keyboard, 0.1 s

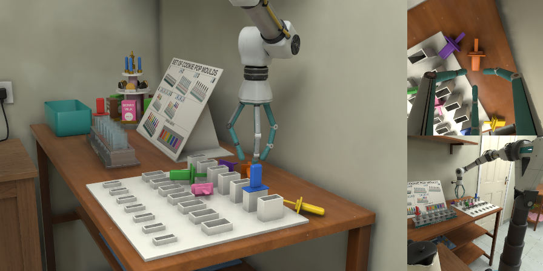R 127 357 1177, -1 100 0, 88 1 -47, 46, tips 0 -29 199, 25 15 199, -26 15 199. Base. Camera 419, 0 25 97, 100 0 0

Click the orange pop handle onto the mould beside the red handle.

> x11 thumb 0 4 -1 index -5 -3 -1 middle 5 -3 -1
